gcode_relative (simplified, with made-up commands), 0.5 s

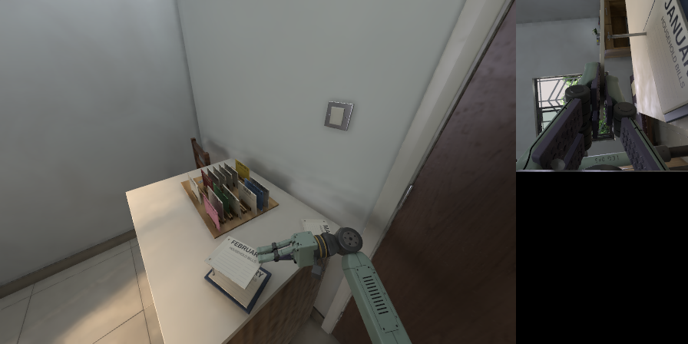R 544 62 101, -33 94 -8, -4 -10 -99, 3. Base. Camera 245 18 552, 85 17 -50, 20 -98 0

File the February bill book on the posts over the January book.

G91 G1 X2.6 Y-1.5 Z-17.1 A-0.5 B-0.1 C0.6 S0.3
